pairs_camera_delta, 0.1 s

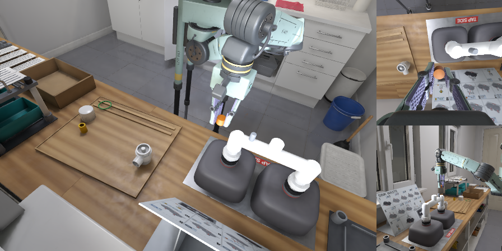R 90 -21 549, -8 69 72, 84 43 -32, 22. Base. Camera 659, 7 -69 -72

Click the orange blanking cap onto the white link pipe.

position x=+57 y=+7 z=-5 rotation rx=-0.2 ry=-1.8 rz=-2.5 grip=-9 | base forward=+0 left=+0 turn_left=+0.0
